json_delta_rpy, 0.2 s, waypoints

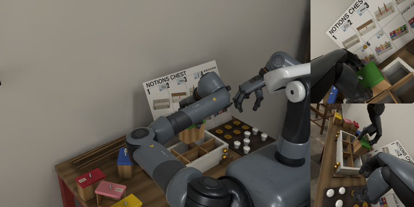R 496 -351 209, 0 2 -100, 48 88 2, 43, tips 17 17 124, 26 77 125, 6 77 124, -13 40 67. L 565 -124 186, -8 4 -100, -100 -6 7, 52, tips 17 -11 124, 27 -80 125, 6 -80 125, -13 -42 59. Base. Camera -333 623 936, 73 -47 -50, -54 -84 0

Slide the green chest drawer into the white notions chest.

{"right": {"position": {"x": 0.1, "y": -0.2, "z": 0.1}, "rotation": {"roll": 0.1, "pitch": 0.0, "yaw": 0.0}, "thumb": {"thumb_x": -0.4, "thumb_y": -0.6, "thumb_z": -0.1}, "index": {"index_x": -0.1, "index_y": 0.2, "index_z": 0.0}, "middle": {"middle_x": 0.0, "middle_y": -0.3, "middle_z": 0.0}, "ring": {"ring_x": 0.0, "ring_y": 0.0, "ring_z": -0.6}}, "left": {"position": {"x": 8.0, "y": -47.9, "z": -0.2}, "rotation": {"roll": -0.2, "pitch": 0.7, "yaw": 1.5}, "grip": 0.39, "thumb": {"thumb_x": 0.7, "thumb_y": -6.9, "thumb_z": -0.5}, "index": {"index_x": 0.0, "index_y": 3.5, "index_z": -0.2}, "middle": {"middle_x": 0.0, "middle_y": 3.2, "middle_z": -0.5}, "ring": {"ring_x": 0.1, "ring_y": 0.0, "ring_z": -0.1}}}
